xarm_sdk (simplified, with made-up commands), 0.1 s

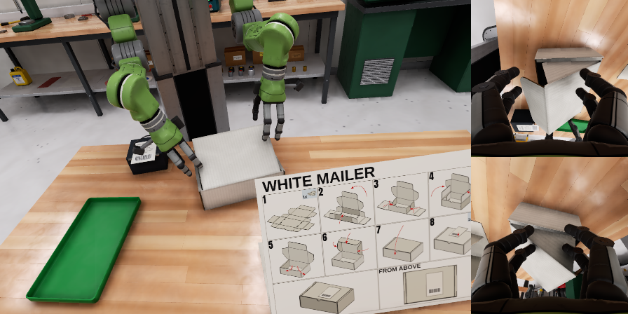R 396 -137 119, 6 34 -94, -99 -8 -9, 47, tips 18 -32 147, 18 32 147, -18 30 146, -18 -33 147. L 392 108 157, -2 -16 -99, 98 -21 2, 95, tips 19 56 147, 18 -56 146, -18 -57 146, -18 56 146. Base. Camera 999 -190 601, -74 23 -63, 38 92 -10
right.set_servo_cartesian([396.1, -136.6, 119.4, -174.4, 19.7, -83.4])
right.set_gripper_position(320)
right.move_thumb(18.3, -31.6, 146.7)
right.move_index(18.4, 31.9, 146.8)
right.move_middle(-18.4, 30.0, 146.2)
right.move_ring(-18.4, -33.2, 146.8)
left.set_servo_cartesian([391.5, 108.4, 156.5, 179.1, 9.5, 78.0])
left.set_gripper_position(642)
left.move_thumb(18.6, 55.6, 146.7)
left.move_index(18.4, -55.6, 146.4)
left.move_middle(-18.4, -56.7, 146.3)
left.move_ring(-18.4, 56.0, 146.4)
base.move(0.0, 0.0, 0.0)

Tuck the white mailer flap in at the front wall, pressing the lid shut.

right.set_servo_cartesian([395.3, -136.9, 117.6, -174.9, 19.5, -83.6])
right.set_gripper_position(317)
right.move_thumb(18.3, -31.4, 147.0)
right.move_index(18.4, 31.9, 147.1)
right.move_middle(-18.4, 32.0, 146.2)
right.move_ring(-18.4, -25.5, 146.6)
left.set_servo_cartesian([384.7, 68.2, 151.9, 179.9, 4.0, 80.6])
left.set_gripper_position(645)
left.move_thumb(18.6, 55.9, 146.7)
left.move_index(18.4, -56.1, 146.3)
left.move_middle(-18.4, -56.8, 146.3)
left.move_ring(-18.4, 56.8, 146.9)
base.move(0.0, 0.2, 0.0)
